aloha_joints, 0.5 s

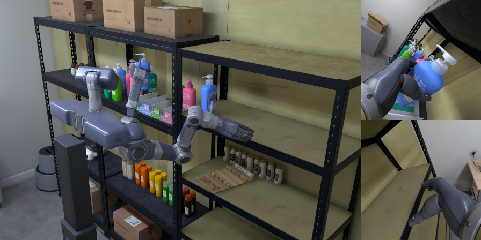R joints 6 72 33 109 -29 -97 43, 503 -478 489, 88 4 -48, 4 -100 0, 96, tips 15 -12 123, 21 106 124, 4 106 126, -12 106 122, -28 105 102. L joints 4 75 6 79 -53 -80 100, 636 440 577, 92 33 -22, 34 -94 0, 81, tips 14 2 125, 20 -93 126, 4 -95 126, -14 -95 121, -28 -93 108. Torso joints 830. Base. Camera -737 -1423 1139, 63 69 -37, 74 -67 0
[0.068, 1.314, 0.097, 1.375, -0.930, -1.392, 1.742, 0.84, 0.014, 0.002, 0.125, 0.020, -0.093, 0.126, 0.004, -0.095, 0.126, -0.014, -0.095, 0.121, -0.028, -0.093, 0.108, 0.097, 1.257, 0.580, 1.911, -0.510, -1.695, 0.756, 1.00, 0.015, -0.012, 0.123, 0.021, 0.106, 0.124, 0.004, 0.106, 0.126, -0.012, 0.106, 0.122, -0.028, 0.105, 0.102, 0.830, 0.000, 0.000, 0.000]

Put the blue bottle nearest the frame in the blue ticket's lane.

[0.005, 1.273, 0.164, 1.504, -0.617, -1.351, 1.522, 0.69, 0.019, -0.043, 0.121, 0.020, -0.070, 0.126, 0.004, -0.085, 0.126, -0.013, -0.088, 0.122, -0.028, -0.094, 0.107, 0.097, 1.257, 0.581, 1.912, -0.509, -1.696, 0.755, 1.00, 0.015, -0.012, 0.123, 0.021, 0.106, 0.124, 0.004, 0.106, 0.126, -0.013, 0.107, 0.122, -0.028, 0.105, 0.101, 0.830, 0.000, 0.000, 0.000]
